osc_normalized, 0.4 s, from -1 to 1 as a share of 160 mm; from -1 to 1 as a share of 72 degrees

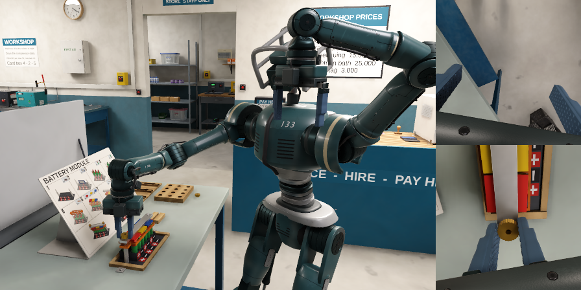R 597 -166 103, 1 -1 -100, -75 66 -1, 24. L 329 254 494, 0 0 -100, 0 100 0, 110. Base. Camera 953 729 610, -61 -76 -23, -78 63 1

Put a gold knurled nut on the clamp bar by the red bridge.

[-0.004, -0.005, -0.001, -0.001, 0.004, -0.005, 0.29, 0.000, 0.000, 0.000, 0.000, 0.000, 0.000, -1.00, 0.000, 0.000, 0.000]
